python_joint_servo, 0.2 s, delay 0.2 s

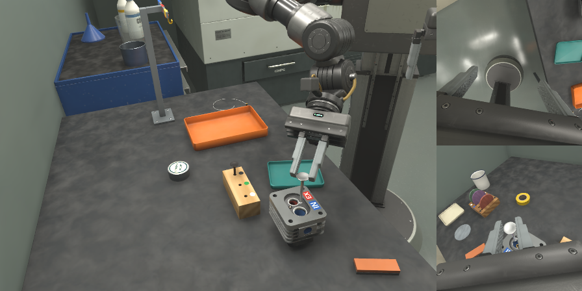R joints 102 21 -115 91 -52 -48 -19, 747 -189 172, 86 -11 -50, -13 -99 -1, 23. L joints 143 -5 -139 97 -30 47 -166, 504 40 274, 0 0 -100, 0 -100 0, 110. Torso joints 738. Camera 1239 -145 566, -76 -32 -56, -34 94 -7
right.servo_j([1.773, 0.369, -2.002, 1.588, -0.912, -0.830, -0.327])
right.gripper.move(0.023)
left.servo_j([2.499, -0.089, -2.429, 1.691, -0.520, 0.822, -2.896])
left.gripper.move(0.110)
torso.move(0.738)

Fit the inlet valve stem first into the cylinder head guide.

right.servo_j([1.753, 0.370, -2.016, 1.588, -0.876, -0.852, -0.346])
right.gripper.move(0.017)
